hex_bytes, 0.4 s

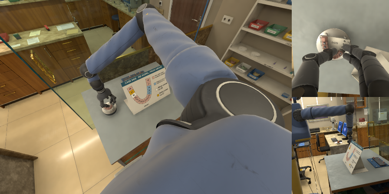R -301 773 524, 9 100 4, 66 -8 75, 15, tips 0 -21 176, 15 15 177, -15 19 178. Base. Head -45 52. Camera 1732, 0 79 61, 100 0 0

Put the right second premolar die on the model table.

8038097B3800800800E3480080080080080C80F800800800800800800800800
